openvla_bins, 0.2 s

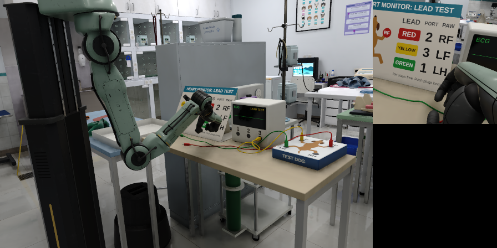R 85 37 1329, -26 75 60, 77 -22 60, 10, tips 22 36 129, 23 77 131, 8 53 89, -13 48 79. Base. Camera 436, -6 -97 -24

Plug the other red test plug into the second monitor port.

114 135 137 126 101 122 22 128 128 128 128 128 128 128 128 128 128 128 128 128 128 128
